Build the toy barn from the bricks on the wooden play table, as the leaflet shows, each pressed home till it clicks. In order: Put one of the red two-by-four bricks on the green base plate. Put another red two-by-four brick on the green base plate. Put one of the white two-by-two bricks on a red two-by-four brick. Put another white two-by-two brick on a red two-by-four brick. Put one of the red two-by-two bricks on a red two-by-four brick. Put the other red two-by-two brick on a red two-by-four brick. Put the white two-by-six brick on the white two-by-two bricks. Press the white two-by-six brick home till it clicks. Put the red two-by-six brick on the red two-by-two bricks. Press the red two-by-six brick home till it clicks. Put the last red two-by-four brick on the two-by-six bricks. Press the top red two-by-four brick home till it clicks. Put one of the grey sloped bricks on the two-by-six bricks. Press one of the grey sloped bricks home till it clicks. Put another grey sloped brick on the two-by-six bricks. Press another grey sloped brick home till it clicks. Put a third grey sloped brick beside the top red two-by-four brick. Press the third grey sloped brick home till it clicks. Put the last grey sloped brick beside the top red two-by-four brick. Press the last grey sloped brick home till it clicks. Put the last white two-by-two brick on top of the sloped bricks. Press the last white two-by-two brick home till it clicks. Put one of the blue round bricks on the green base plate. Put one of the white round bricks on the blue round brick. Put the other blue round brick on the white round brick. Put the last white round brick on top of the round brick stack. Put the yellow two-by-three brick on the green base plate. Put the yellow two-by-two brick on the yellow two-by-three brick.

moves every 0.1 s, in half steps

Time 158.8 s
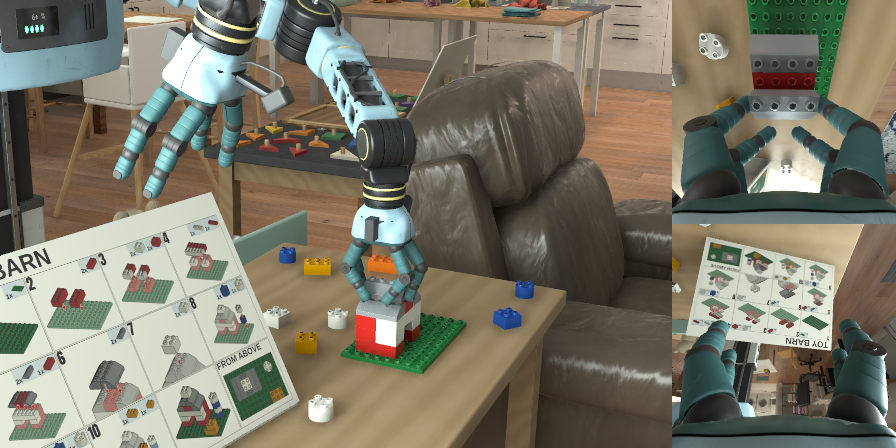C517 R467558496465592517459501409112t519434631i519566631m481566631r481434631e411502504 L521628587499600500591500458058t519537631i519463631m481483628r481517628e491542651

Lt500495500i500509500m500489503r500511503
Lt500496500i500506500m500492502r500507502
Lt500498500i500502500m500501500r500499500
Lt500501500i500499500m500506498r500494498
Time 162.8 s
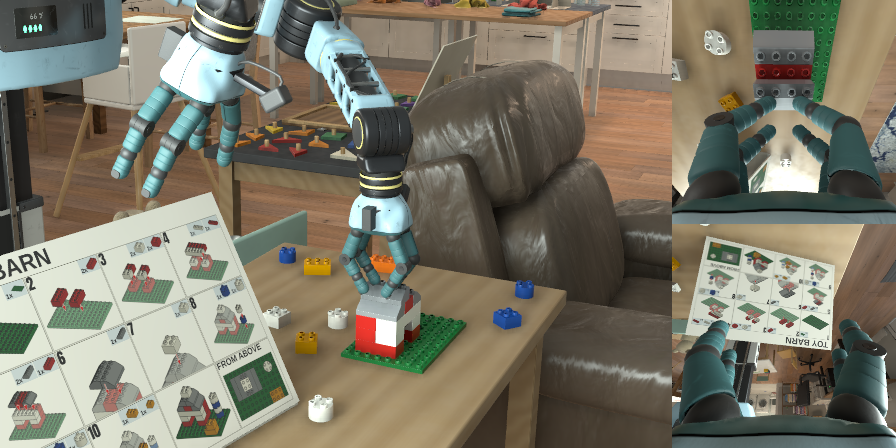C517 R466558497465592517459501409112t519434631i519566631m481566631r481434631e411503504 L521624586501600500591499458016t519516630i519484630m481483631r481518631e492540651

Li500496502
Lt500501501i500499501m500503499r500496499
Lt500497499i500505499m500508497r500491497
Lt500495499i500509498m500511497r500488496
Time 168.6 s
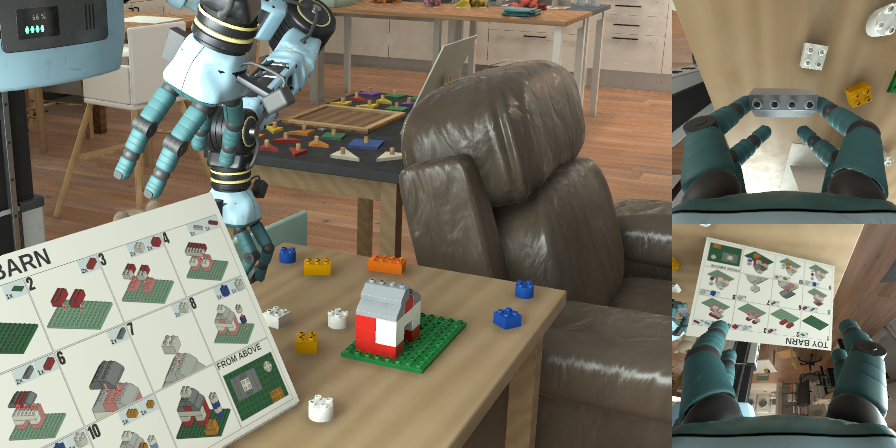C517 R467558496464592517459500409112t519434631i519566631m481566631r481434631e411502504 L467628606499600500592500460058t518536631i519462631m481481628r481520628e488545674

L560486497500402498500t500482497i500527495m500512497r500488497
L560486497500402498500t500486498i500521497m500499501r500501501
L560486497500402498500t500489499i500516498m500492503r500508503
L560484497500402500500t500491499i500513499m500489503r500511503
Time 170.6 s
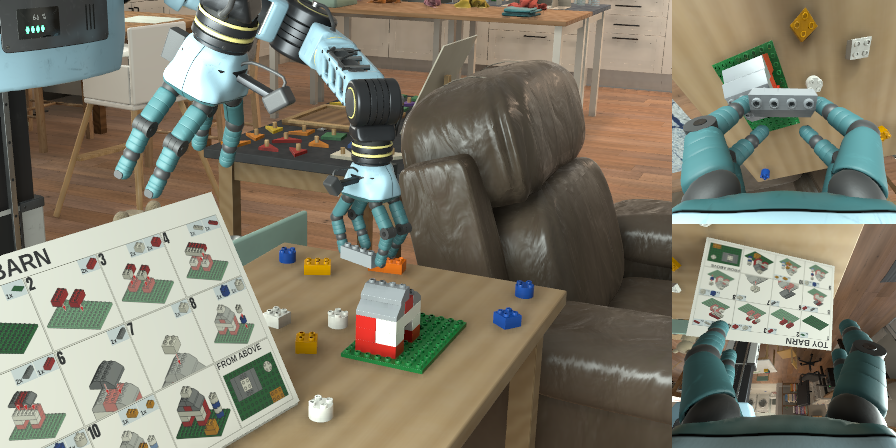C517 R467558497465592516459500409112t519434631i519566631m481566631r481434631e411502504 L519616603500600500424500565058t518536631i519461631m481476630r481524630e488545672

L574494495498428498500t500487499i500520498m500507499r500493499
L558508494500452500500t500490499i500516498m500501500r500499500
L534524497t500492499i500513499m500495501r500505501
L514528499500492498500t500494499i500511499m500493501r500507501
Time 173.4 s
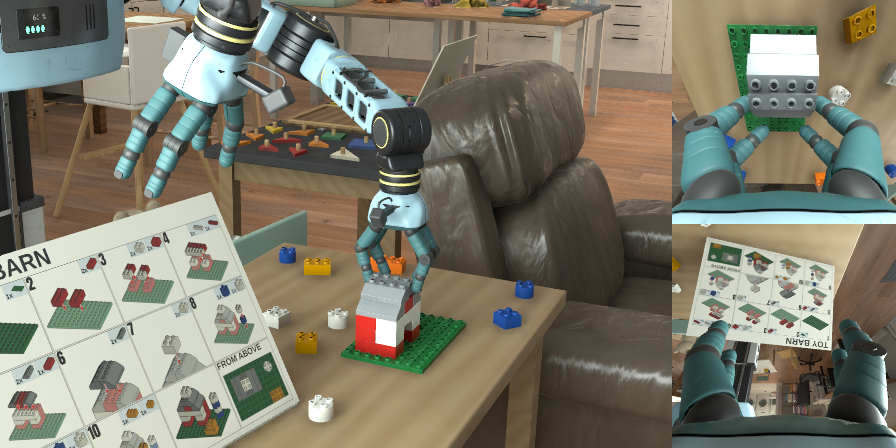C517 R467558497464592517459500409112t519434631i519566631m481566631r481434631e411502504 L528627601500600500409500541058t519536631i519461631m481477630r481524630e487550664

L498508500t500489499i500518498m500505499r500495499
L498508500t500491499i500515498m500499500r500501500
L498510500t500493499i500512499m500494501r500506501
Lt500494499i500510499m500493501r500507501
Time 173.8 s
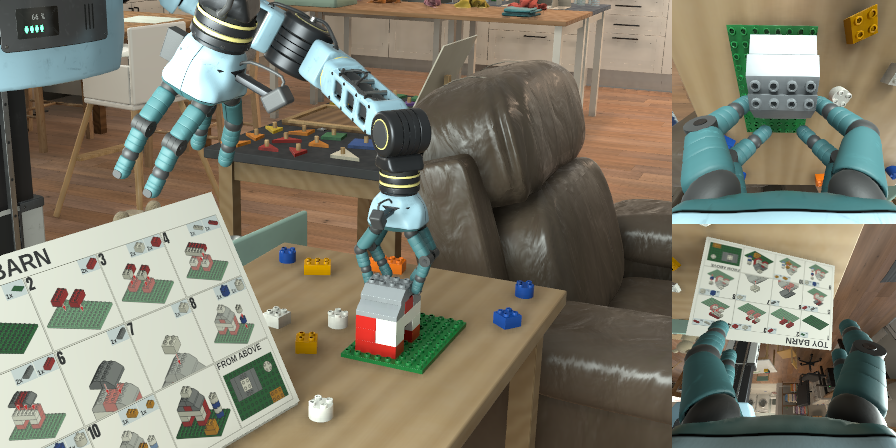C517 R467558497465592517459500409112t519434631i519566631m481566631r481434631e411502504 L527627601500600500409500541058t519536631i519461631m481477630r481524630e487550663

L498508502500500500500t500495499i500509499m500493501r500507501
Lm500496501r500504501
Lt500492500i500513499m500501500r500499500
Lt500489499i500517498m500506499r500494499
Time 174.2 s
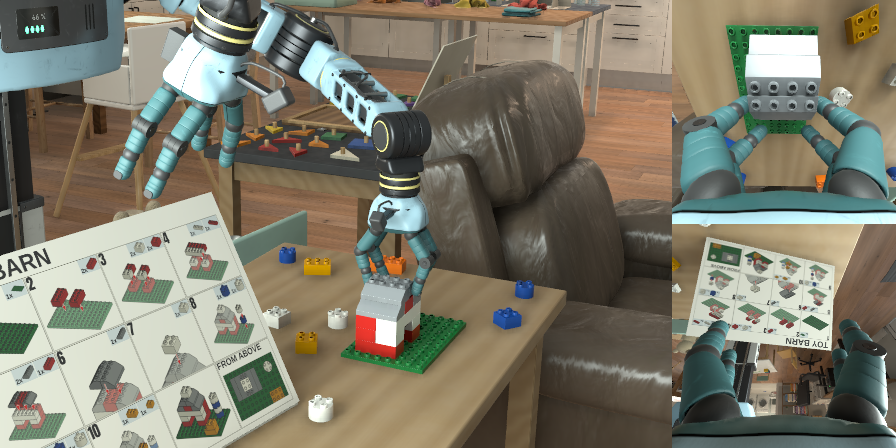C517 R467558496464592517459500409112t519434631i519566631m481566631r481434631e411503504 L527628601500600499409500542059t519536631i519461631m481473630r481528630e487551663

Lt500490500i500516499m500507499
Lt500496500i500506500m500501500r500499500
Lt500501500i500499500m500495501r500505501
Lt500503500i500497500m500492501r500508501
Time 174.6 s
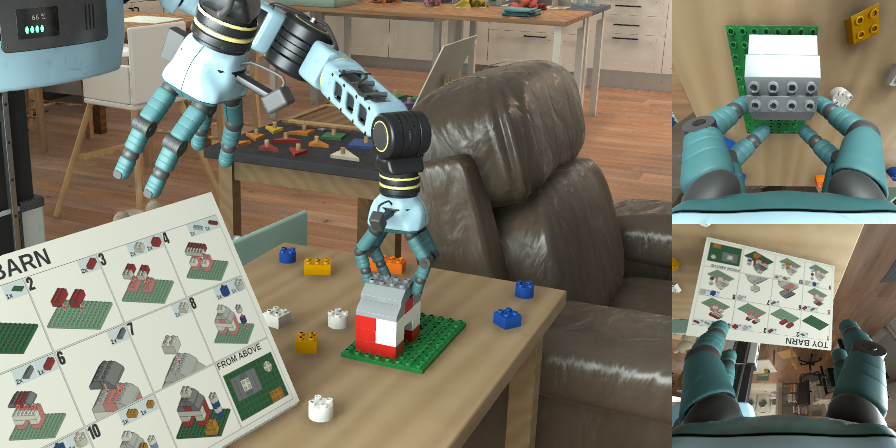C517 R467558496465592517459500409112t519434631i519566631m481566631r481434631e411502504 L527628601500600499409500542061t519537631i519460631m481475630r481526630e487551663

Lt500505500i500495500m500491501r500509501
Lt500510500i500491500m500483500r500516500
Lt500506500i500495500
Lt500502500i500500499r500510500
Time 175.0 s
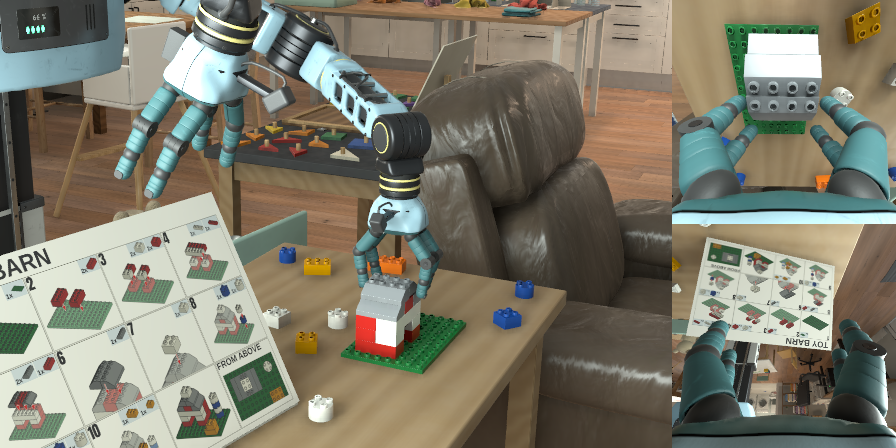C517 R467558497464592517459500409112t519434631i519566631m481566631r481434631e411502504 L527629601500600500409500541075t519545631i519453631m481459631r481541631e487551663

L498496500i500503500m500495500
L498472500i500502500
L498444500e512476510
L500442502
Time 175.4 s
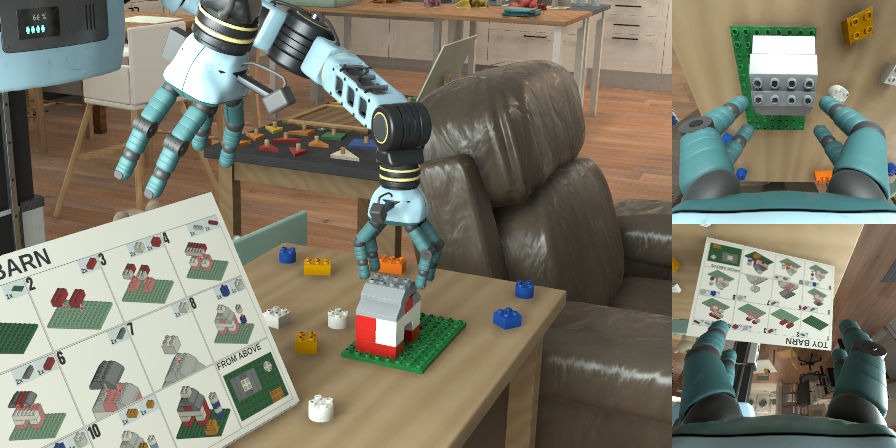C517 R467558496464592517459500409112t519434631i519566631m481566631r481434631e411502504 L528623601500600500409500541072t519544631i519456631m481456631r481544631e488549664

L502464506t500497500i500503500m500503500r500497500
L502486506t500495500i500507500m500507500r500493500
L504498506t500498500i500503500m500502500r500498500
hold
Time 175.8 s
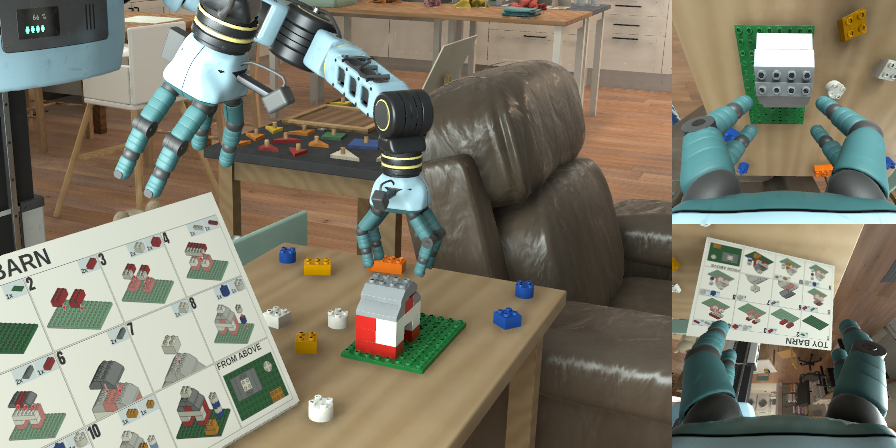C517 R467558497464592517459500409112t519434631i519566631m481566631r481434631e411502504 L528621602500600500409500541065t519541631i519460631m481460631r481540631e488547666

L500500504r500501500
hold
Lt500496500i500504500m500504500r500496500
Lt500488500i500512500m500512500r500488500
Lt500488500i500512500m500512500r500488500
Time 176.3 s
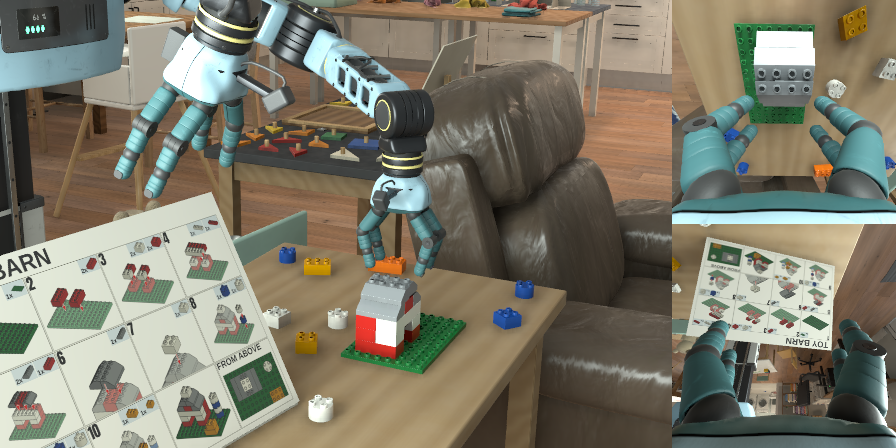C517 R467558497464592517459500409112t519434631i519566631m481566631r481434631e411502504 L528621603500600500409500541057t519537631i519463631m481463631r481537631e488547666

Lt500488500i500512500m500512500r500488500
Lt500488500i500512500m500512500r500488500
Lt500489500i500512500m500512500r500488500
Lt500494499i500509498m500509498r500490498
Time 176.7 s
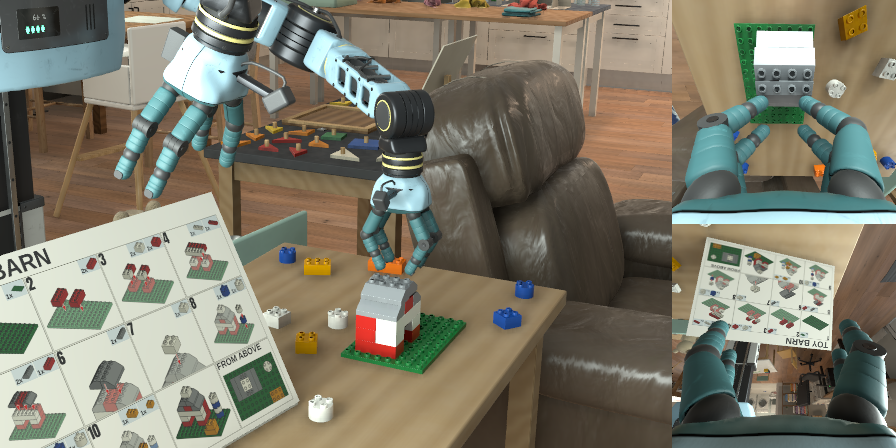C517 R467558497464592517459500409112t519434631i519566631m481566631r481434631e411502504 L528621603500600500409500541027t519521631i519478631m481477631r481522631e488547666

Lt500498500i500502500m500502500r500497500
Lt500493498i500509497m500509497r500490497
Lt500484494i500522491m500522491r500478491
Lt500499500i500502500m500502500r500498500
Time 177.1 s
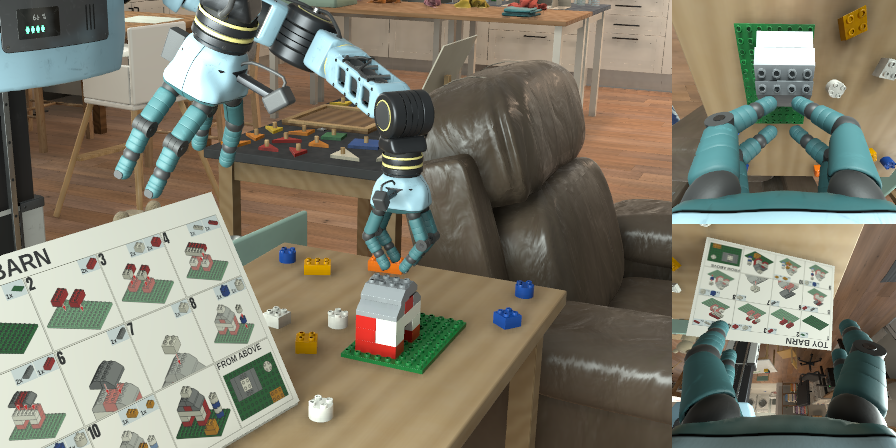C517 R467558497464592517459500409112t519434631i519566631m481566631r481434631e411502504 L528621603500600500409500541007t519512629i519489628m481489628r481510628e488547666

L498506500t500506502i500493503m500494503r500507503
L498514500r500511504
L498520500
L498522500
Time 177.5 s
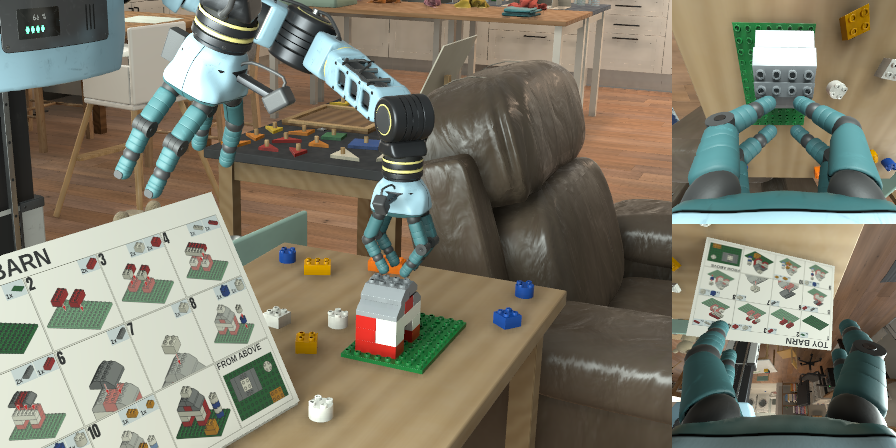C517 R467558497464592517459500409112t519434631i519566631m481566631r481434631e411502504 L528623602500600500409500541017t519517631i519484630m481484631r481516631e488548665

L498522502
L498526502t500500501
L498526502t500502501i500498501
Lt500499500i500503500m500505499r500495499
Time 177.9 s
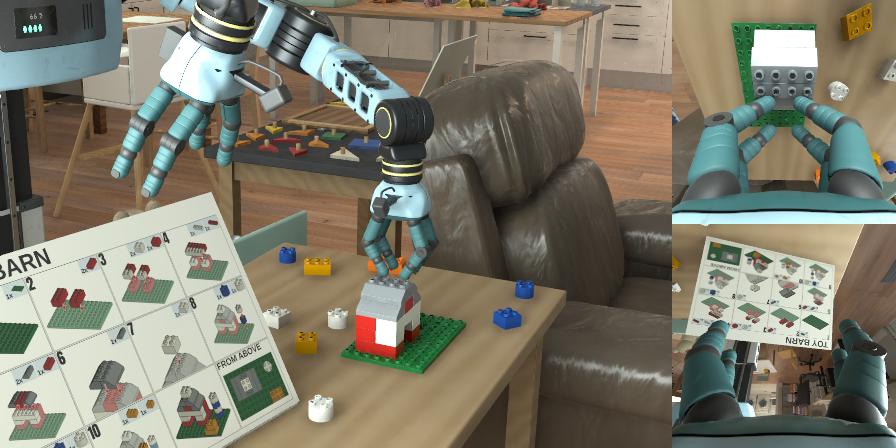C517 R466557497465592517459501409112t519434631i519566631m481566631r481434631e412503504 L528624603500600499409500541017t519517630i519483630m481483631r481517631e488548665

L498522500t500496499i500508498m500510497r500490497
Lt500493498i500512496m500513495r500487495
Lm500509496r500491496
Lt500496500i500505499m500503499r500497499
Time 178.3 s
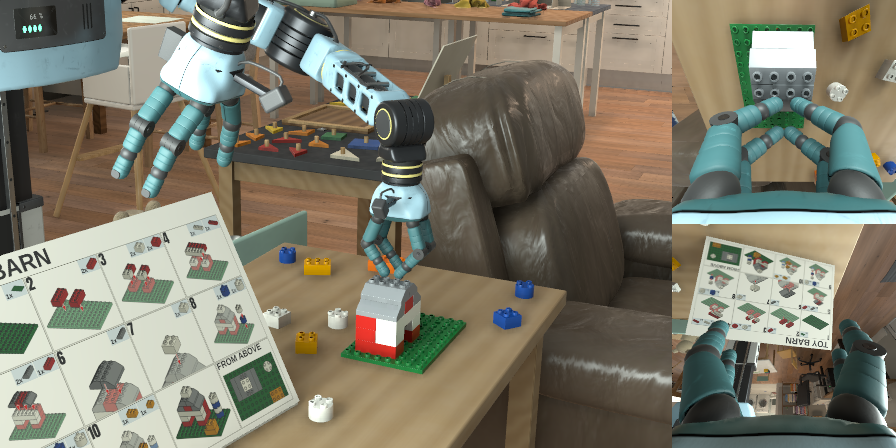C517 R466558497465592517459501409112t519434631i519566631m481566631r481434631e412503504 L528624602499600499409500542004t519513628i519493627m481493627r481507627e488549665

L502512500t500499501i500500501m500499500r500501500
L500504500t500502502i500495502m500495501r500505501
L500496500t500506504i500489504m500490503r500510503
L498494502t500508503i500486504m500488503r500512503
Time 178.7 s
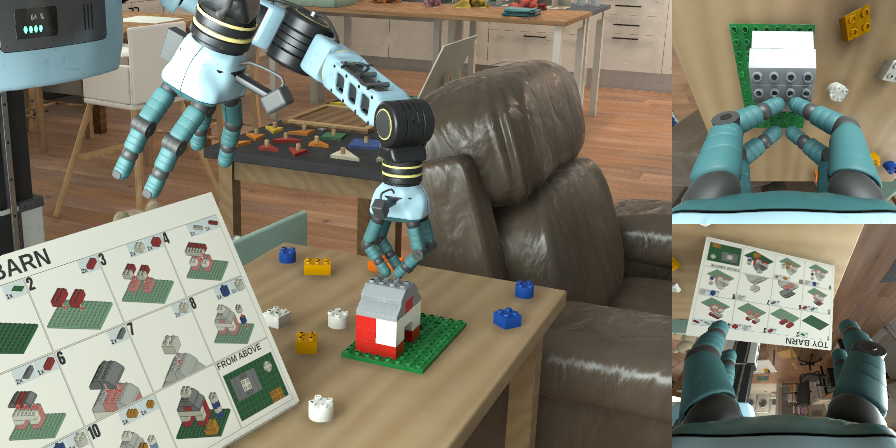C517 R467558497465592517459500409112t519434631i519566631m481566631r481434631e412503504 L528624602499600499409500542005t519513628i519492628m481489629r481511628e488549665

L498488502502500498500t500508503i500486504
L494478502t500508502i500489502
L484466505t500514501i500483501m500490500r500510500
L457460514500504498500t500514500i500485500m500486500r500514500
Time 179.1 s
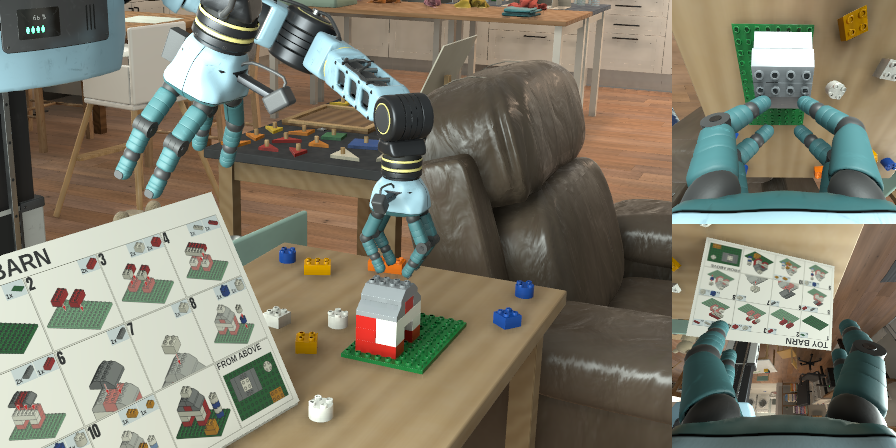C517 R467558496464592516459500409112t519434631i519566631m481566631r481434631e411502504 L528621602500600500409500542031t519524631i519476631m481479631r481521631e488548666

L425472527500506500500t500510500i500490500
L390500537500512500500t500504500i500496500
L370526547500516502500e477500571
L358542550500518502500e473502567
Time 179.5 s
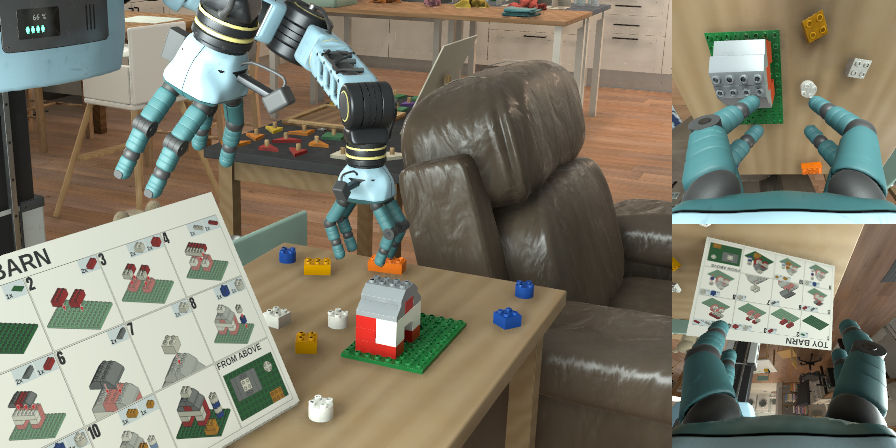C517 R467558497464592517459500409112t519434631i519566631m481566631r481434631e411502504 L513619608501600500412501547050t519533631i519467631m481468631r481532630e486547678

L360546548502518502500e474502557
L370544545502518502500r500500501
L388542537500516502500
L413542528
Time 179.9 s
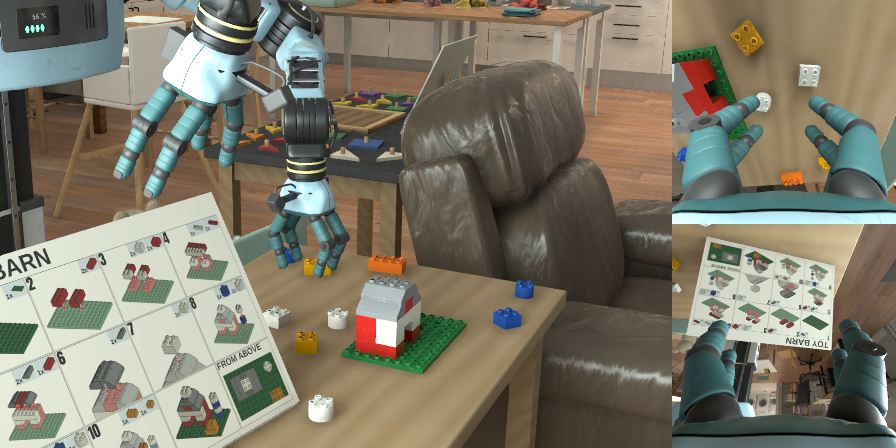C517 R467558497464592517459500409112t519434631i519566631m481566631r481434631e411502504 L491627615501600500417501556050t519533631i519467631m481467631r481533631e481547687

L439542521500506502500
L463538512
L482530505
L494518502
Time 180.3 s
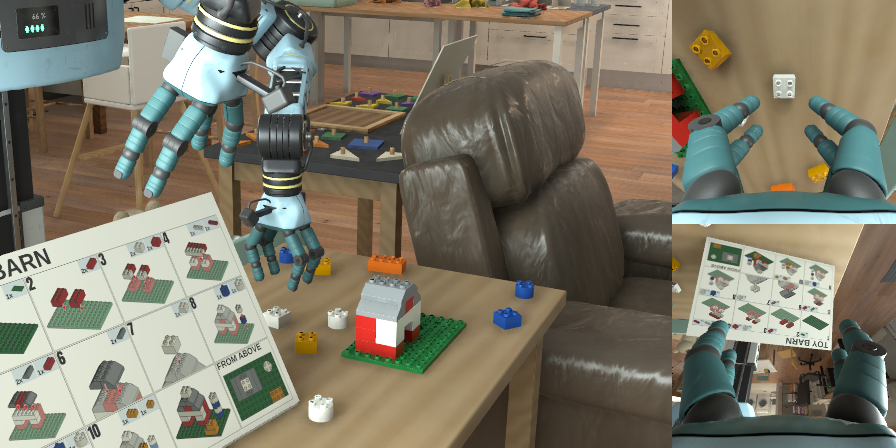C517 R467558497464592517459500409112t519434631i519566631m481566631r481434631e411502504 L484633617500600500418500558050t519533631i519467631m481467631r481533631e479549688

hold
hold
hold
L500512502
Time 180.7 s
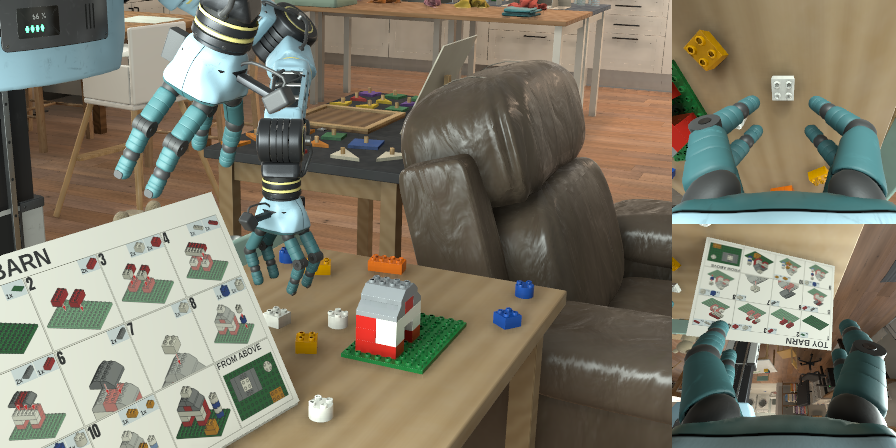C517 R467558497464592517459500409112t519434631i519566631m481566631r481434631e411502504 L484635618500600500418500558050t519533631i519467631m481467631r481533631e479550688

L500526502
L500542502
L500552502500498500500
L500554502
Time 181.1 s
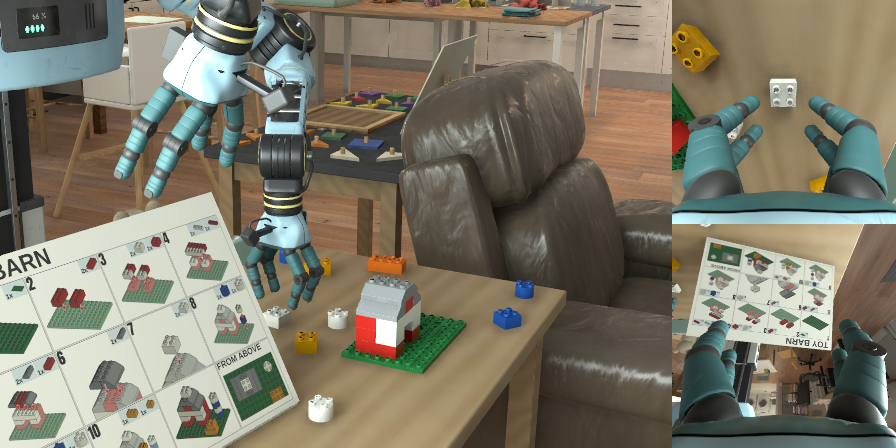C517 R467558497465592517459500409112t519434631i519566631m481566631r481434631e411502504 L484642618500600500418500557050t519533631i519467631m481467631r481533631e478552687

L500548502t500496500i500504500m500504501r500496500
L498536500t500493499i500511498m500510499r500489498
L498526500t500495500i500505500m500504501r500495500
Lt500488500i500512500m500512500r500488500
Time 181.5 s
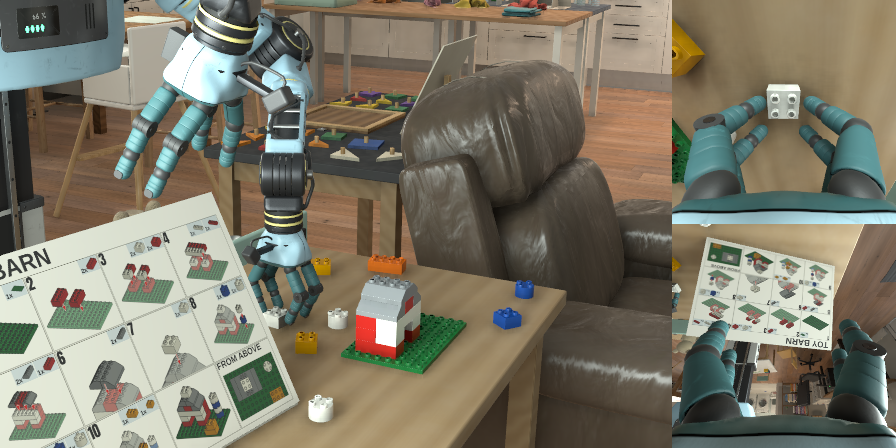C517 R467558497465592517459500409112t519434631i519566631m481566631r481434631e411502504 L484648618500600500418500557037t519527631i519474631m481473631r481526631e477555685

Lt500495499i500507499m500508499r500492499
Lt500483495i500525491m500526491r500474491
Lt500497499i500504499m500503499r500497499
Lt500485495i500521492m500516493r500484493
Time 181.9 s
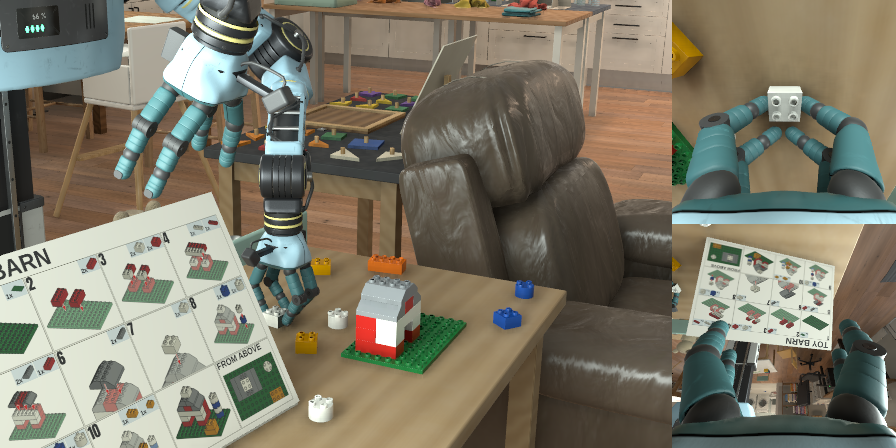C517 R467558497464592517459500409112t519434631i519566631m481566631r481434631e411502504 L484648618500600500418500557027t519522631i519479630m481489628r481510628e477556684

Lt500474489i500536481m500524486r500476486
Lt500469484i500543473m500531478r500469478
L500496502t500472486i500541474m500524483r500476483
L500482502t500473487i500541476m500523485r500478485
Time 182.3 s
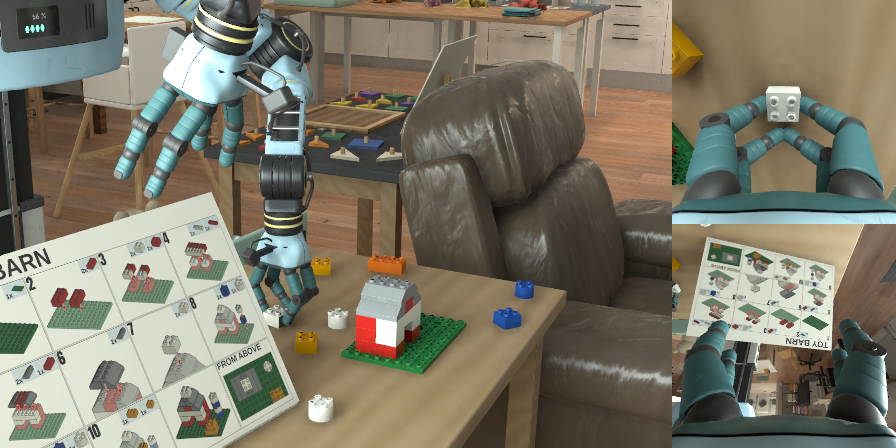C517 R467558497464592517459500409112t519434631i519566631m481566631r481434631e411502504 L484648618500600500418500557024t519520630i519479630m481495625r481505625e477556684

L500462500t500475489i500539478m500521487r500479487
L508430494500498500500i500538479r500480487
L525404487500496500500t500476490i500538480m500520488r500481488e522462511
L555394472500490500500t500477490i500537480m500519488e528462495
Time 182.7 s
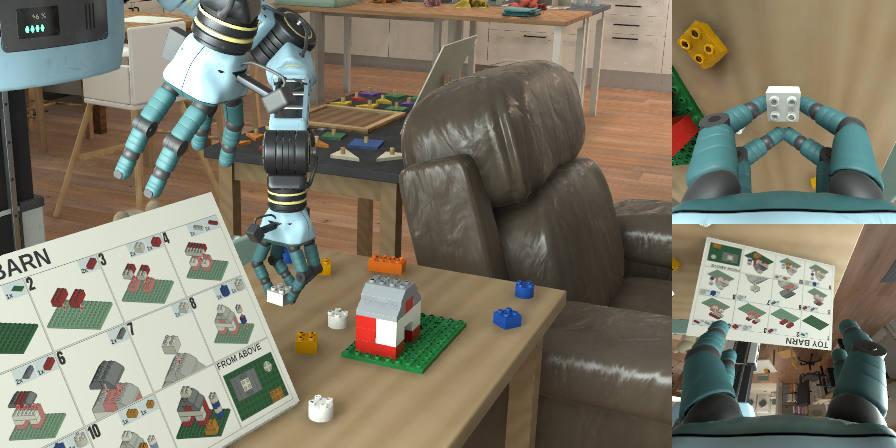C517 R467558497464592517459500409112t519434631i519566631m481566631r481434631e411502504 L487637617500600500417500556025t519520630i519479631m481495626r481505626e478552687

L584398459500488500500t500477491i500536481m500518489r500482489
L608414446500484500500
L625428439500484500500t500478491i500536482
L629438437500484500500i500535482m500517490r500483490
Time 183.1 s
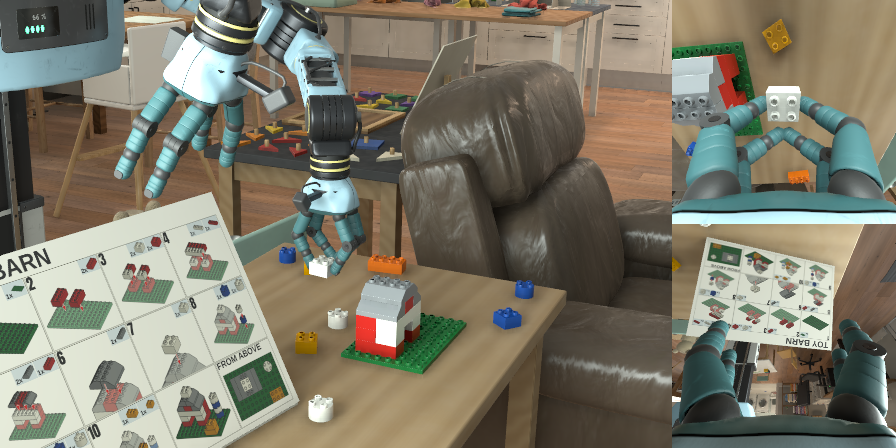C517 R467558497464592516459500409112t519434631i519566631m481566631r481434631e411503504 L505623608500600500413500548025t519520630i519479631m481495626r481505626e484548681

L625442439500486500500t500479492i500534483
L610454447500488500500m500516491r500484491
L592470456500490498500
L559498470i500533484r500485491
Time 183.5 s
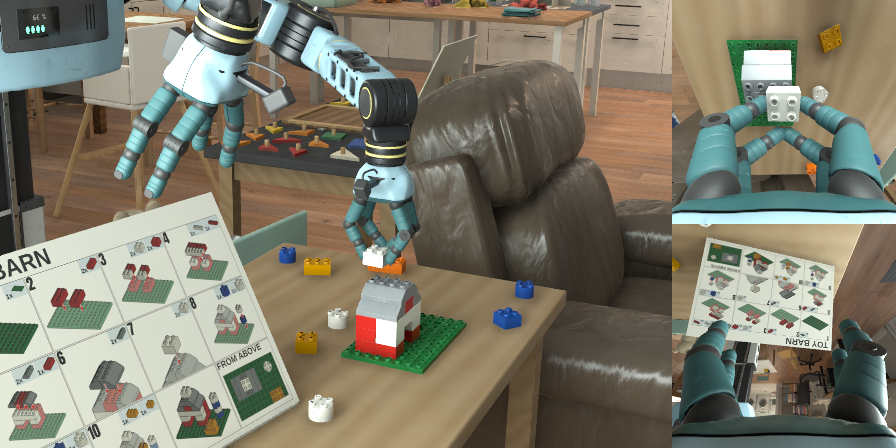C517 R467558496465592516459500409112t519434631i519566631m481566631r481434631e411502504 L522616600499600500410499543025t519520630i519479631m481494626r481505626e488547668

L533518485
L510526496t500480493m500515492r500485492
L502520500
L498512500i500532485m500514492r500486492
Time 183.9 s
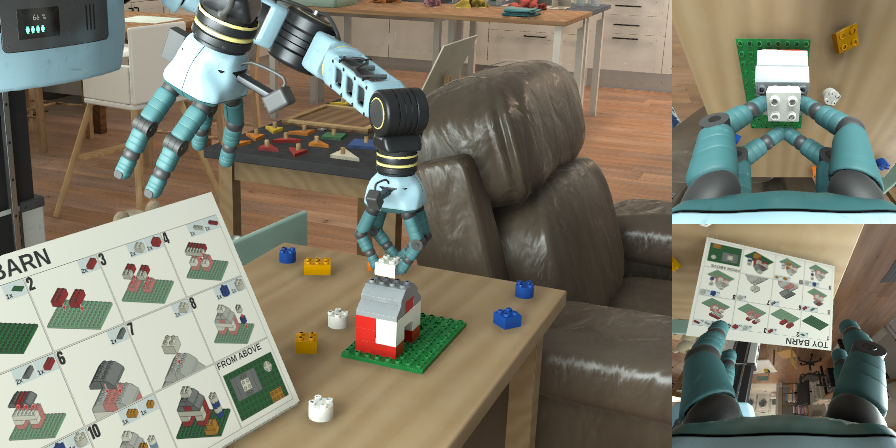C517 R467558497465592516459500409112t519434631i519566631m481566631r481434631e411502504 L526619598500600500409500542025t519520630i519479631m481494626r481505626e488548664

Lt500481492i500531485
Lt500481493i500530486m500513493r500487493
Lt500482493i500529487m500512493r500488493
hold
L498498502t500483494m500511494r500489494
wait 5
L500502500
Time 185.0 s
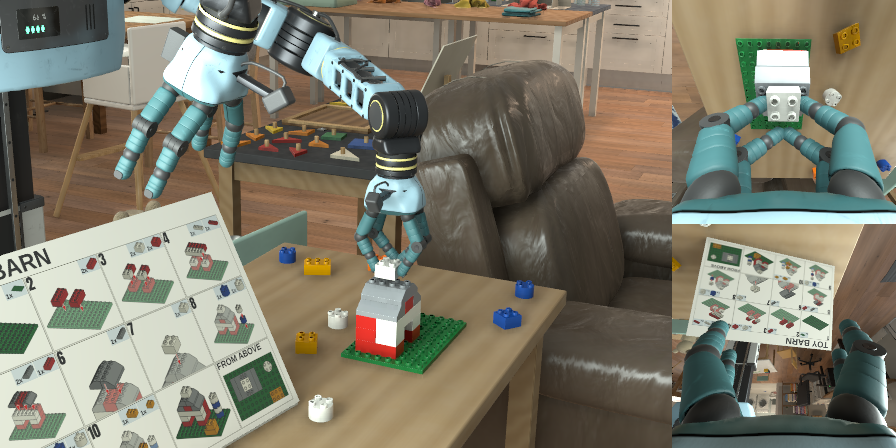C517 R467558496464592517459500409112t519434631i519566631m481566631r481434631e411502504 L526620598500600500409500542025t519520630i519479631m481494626r481505626e488548663

L500504500
L500506500
L500506500e502496494
L498506500
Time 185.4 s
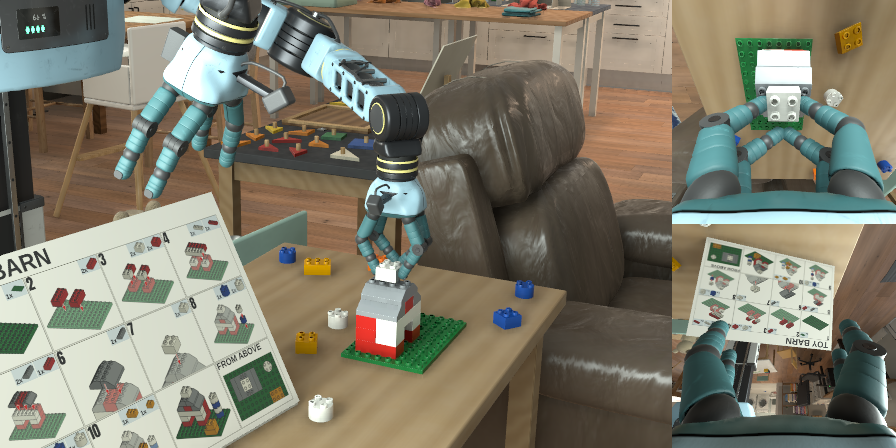C517 R467558496464592517459500409112t519434631i519566631m481566631r481434631e411502504 L526621598500600500409500542025t519520630i519479631m481494626r481505626e488549663

L498506500
L498508502
L498508502
L498510502
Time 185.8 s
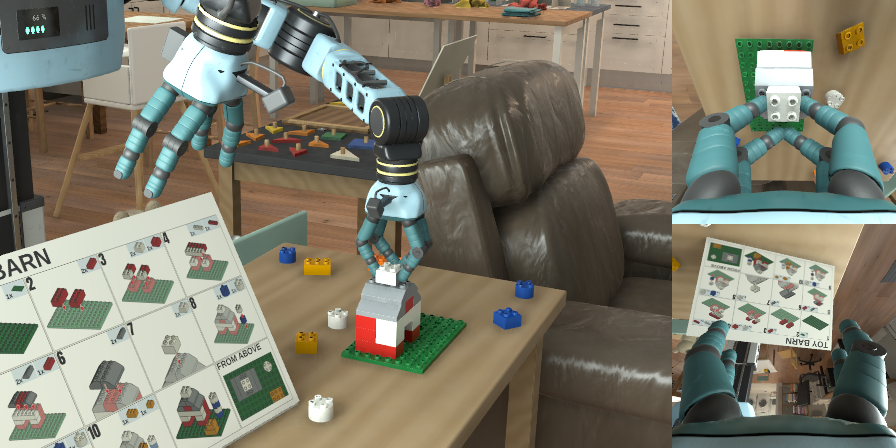C517 R467558497465592517459500409112t519434631i519566631m481566631r481434631e411502504 L526622598500600500409500542025t519520630i519479631m481494626r481505626e488548663

L498514502
L498510502
L498506502500500500500
L498504502
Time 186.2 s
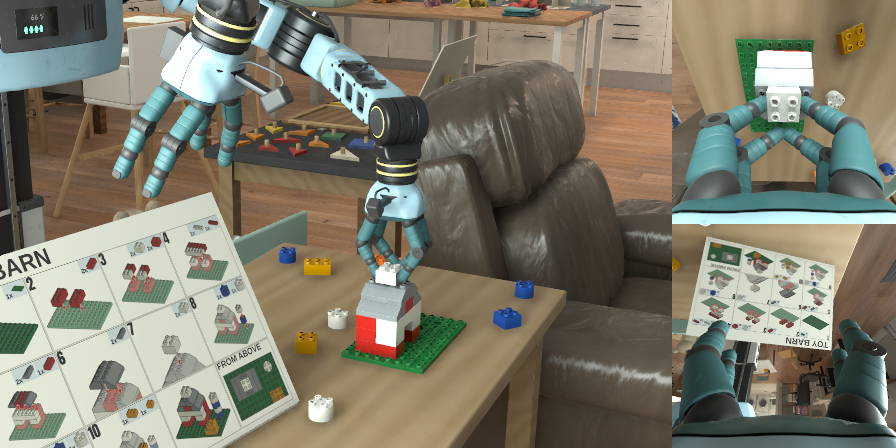C517 R467558497465592517459501409112t519434631i519566631m481566631r481434631e411503504 L526622598500600499409500542025t519520630i519479630m481494626r481505626e488548662

hold
hold
hold
L498498502
L498492502
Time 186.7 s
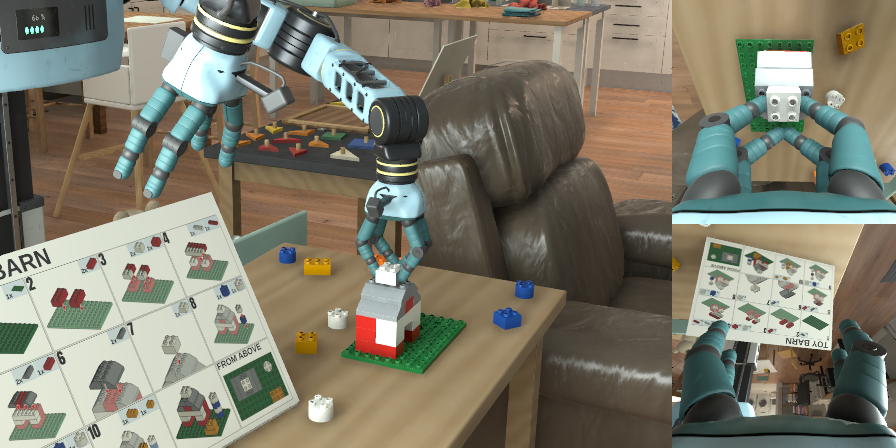C517 R467558496465592517459500409112t519434631i519566631m481566631r481434631e411503504 L526622598500600499409500542025t519520630i519479631m481494626r481505626e488548663

L498488502
L498484502
hold
hold
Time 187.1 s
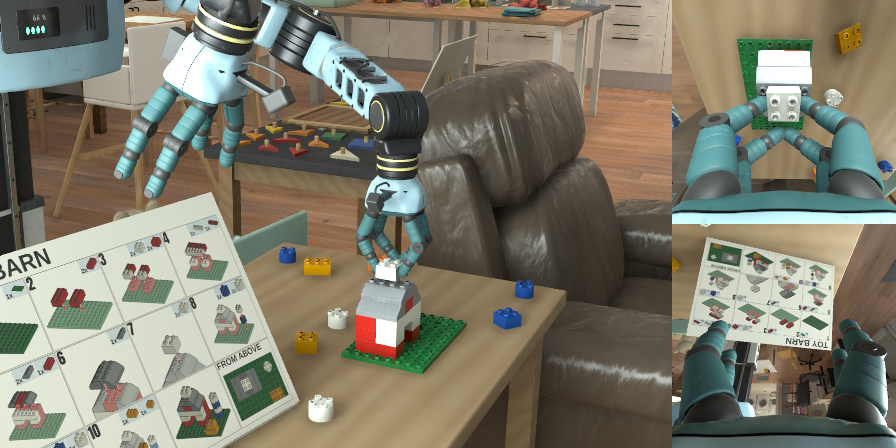C517 R467558497464592517459500409112t519434631i519566631m481566631r481434631e411502504 L526620598500600499409500542025t519520631i519479631m481494626r481505626e489548664

hold
hold
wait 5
L498502500
L498504500
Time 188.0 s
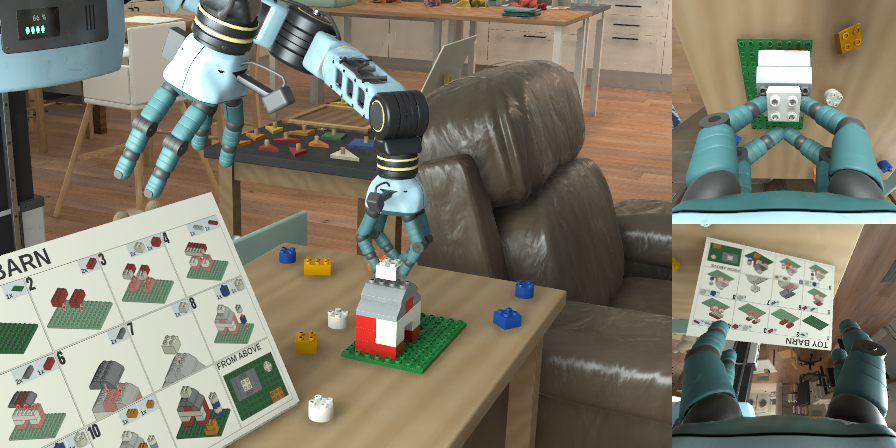C517 R467558496464592517459500409112t519434631i519566631m481566631r481434631e411503504 L526620598500600500409500542025t519520631i519479631m481494626r481505626e489548663

L498506500
L496506502
L496506502
L496506502
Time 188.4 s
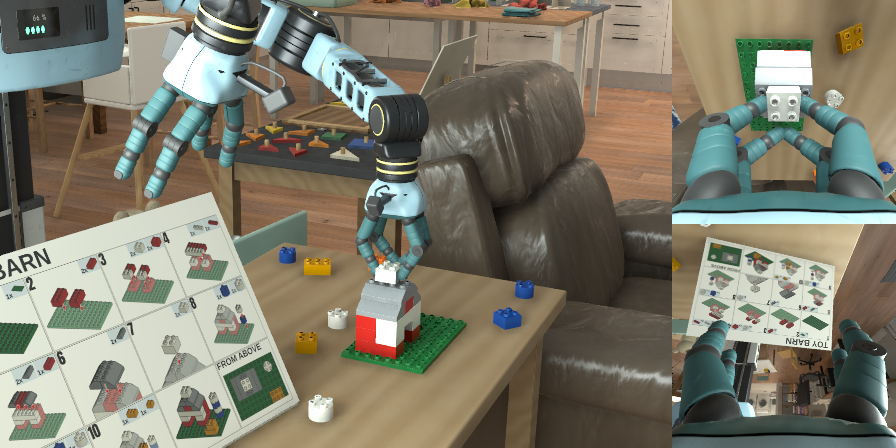C517 R467558497464592517459500409112t519434631i519566631m481566631r481434631e411503504 L526622598500600500409500542025t519520631i519479631m481494626r481505626e488548663

L498508500
L498508500
L498510500
L498512502
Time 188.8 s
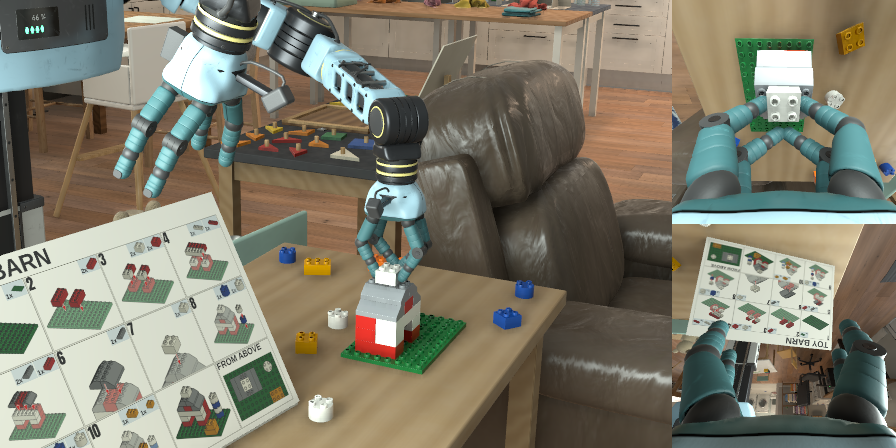C517 R467558497465592516459500409112t519434631i519566631m481566631r481434631e411502504 L526622598500600499409500542025t519520630i519479631m481494626r481505626e488549663

L498508502
L498506500
L498504500
hold
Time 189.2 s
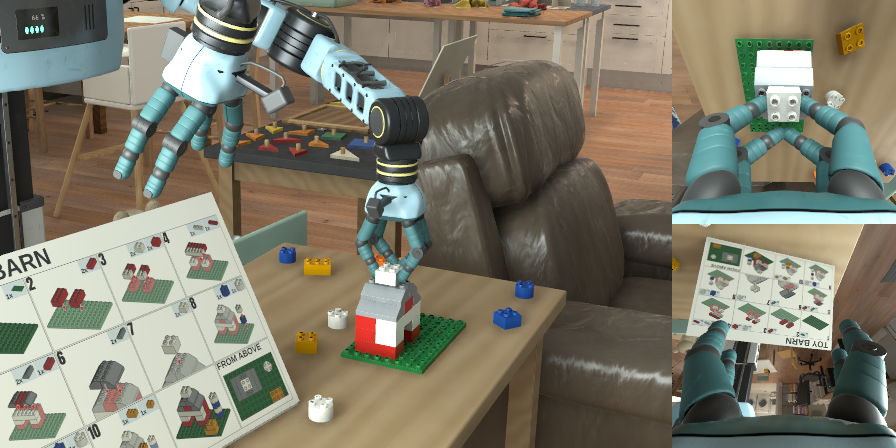C517 R467558497465592517459500409112t519434631i519566631m481566631r481434631e411503504 L526622598500600499409500542025t519520630i519479630m481494626r481505626e488549663

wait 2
Lt500487496i500522492m500509496r500492496
Lt500495499i500508498m500503499r500497499
Lt500501500i500499500m500499500r500501500
Lt500503500i500497500m500497500r500503500
Lt500505500i500495500m500495500r500505500
Lt500509500i500491500m500485502r500515502
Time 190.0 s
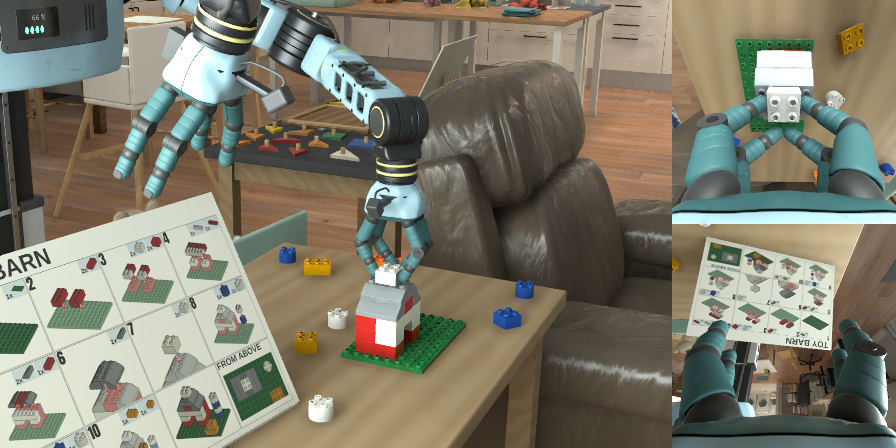C517 R467558497465592517459500409112t519434631i519566631m481566631r481434631e411503504 L526622598500600499409500542030t518523630i519477630m481491627r481508627e488549663

L498504502t500510501i500490501m500484504r500517504
Lt500510501i500490501m500486503r500515503
L498496502t500501500i500498500m500491502r500509502
L498468502t500497500i500502500r500505501
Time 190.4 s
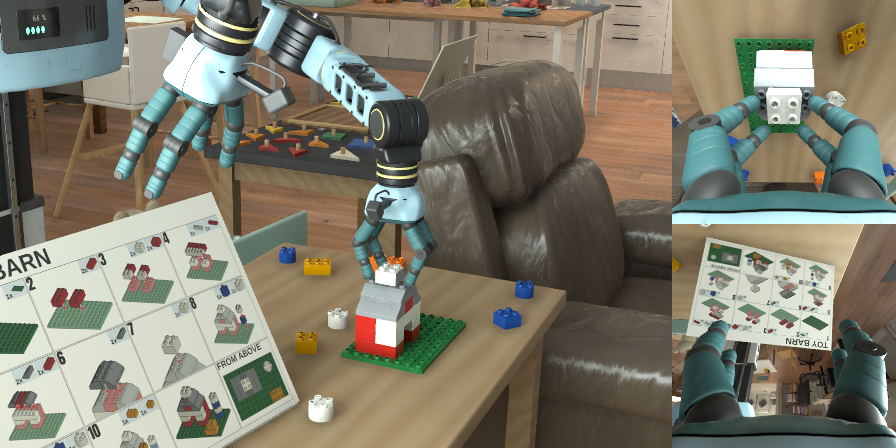C517 R467558496464592517459500409112t519434631i519566631m481566631r481434631e411503504 L526623598500600500409500542049t519533631i519467631m481475630r481525630e488549663

L498444502t500496500i500504500
L498448500t500497500i500504500
Lt500496500i500505500m500502500r500498500
Lt500498500m500504500r500496500
